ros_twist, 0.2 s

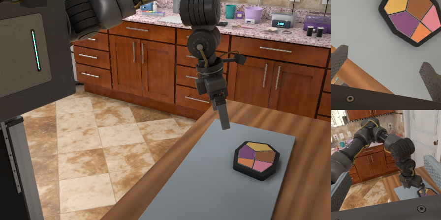R 321 85 494, 8 99 -7, 100 -7 7, 110. L 455 398 128, 22 13 -97, 69 -72 6, 110. Camera 872 -333 570, -57 68 -46, 77 64 0

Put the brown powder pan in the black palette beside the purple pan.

right_twist: {linear: {x: 0.000, y: 0.000, z: 0.000}, angular: {x: 0.00, y: 0.00, z: 0.00}}
right_gripper: {position: 0.110}
left_twist: {linear: {x: -0.159, y: -0.046, z: 0.036}, angular: {x: -0.20, y: 0.12, z: -0.04}}
left_gripper: {position: 0.110}
